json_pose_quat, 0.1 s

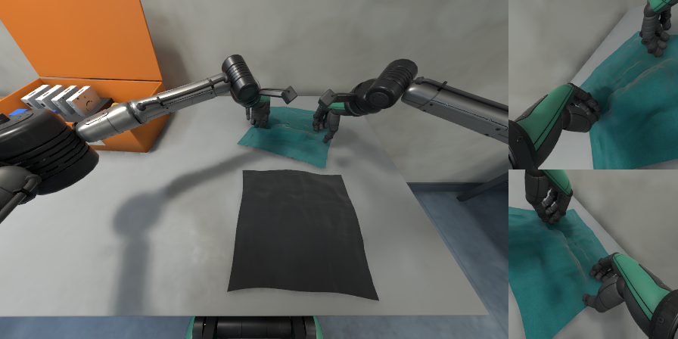R 592 -205 23, 0 0 -100, 98 19 -1, 39, tips 15 20 124, 21 74 126, 4 74 125, -13 75 122, -27 77 110. L 643 -20 15, 3 0 -100, -94 34 -3, 0, tips 18 -46 122, 25 -58 126, 4 -50 122, -13 -49 122, -28 -51 109. Base. Head 0 38. Camera 197 0 369, 60 0 -80, 0 -100 0
{"right": {"position": [0.592, -0.205, 0.023], "rotation": [0.000, -0.635, -0.773, 0.003], "gripper": 0.039, "thumb": [0.015, 0.020, 0.124], "index": [0.021, 0.074, 0.126], "middle": [0.004, 0.074, 0.125], "ring": [-0.013, 0.075, 0.122], "little": [-0.027, 0.077, 0.110]}, "left": {"position": [0.643, -0.020, 0.015], "rotation": [0.014, -0.576, 0.817, -0.009], "gripper": 0.000, "thumb": [0.018, -0.046, 0.122], "index": [0.025, -0.058, 0.126], "middle": [0.004, -0.050, 0.122], "ring": [-0.013, -0.049, 0.122], "little": [-0.028, -0.051, 0.109]}, "base": [0.000, 0.000, 0.000], "head": [-0.001, 0.665]}

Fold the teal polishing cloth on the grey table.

{"right": {"rotation": [0.001, -0.634, -0.773, 0.003], "gripper": 0.048, "thumb": [0.015, 0.015, 0.124], "index": [0.021, 0.078, 0.126], "middle": [0.004, 0.078, 0.125], "ring": [-0.013, 0.079, 0.122], "little": [-0.028, 0.081, 0.109]}, "left": {"position": [0.643, -0.020, 0.013], "rotation": [0.014, -0.576, 0.817, -0.008], "thumb": [0.020, -0.072, 0.108], "index": [0.020, -0.038, 0.117], "middle": [0.004, -0.046, 0.120]}, "head": [0.001, 0.665]}
